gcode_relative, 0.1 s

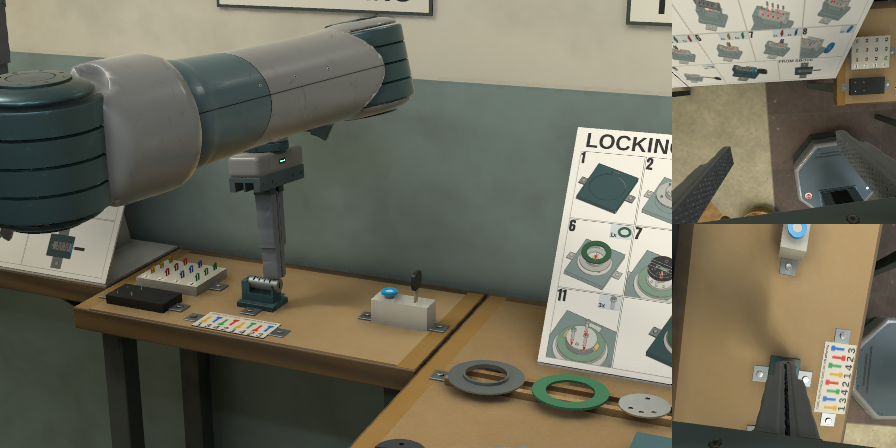R 700 -154 53, -10 -8 -99, -99 9 10, 1. L 613 271 306, 0 0 -100, 0 -100 0, 128. Camera -635 -754 590, 89 34 -31, 35 -94 -2

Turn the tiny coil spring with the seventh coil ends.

T1 G91 G1 X-0.1 Y-0.1 Z0.0 A0.1 B-0.4 C-0.1 S0.0
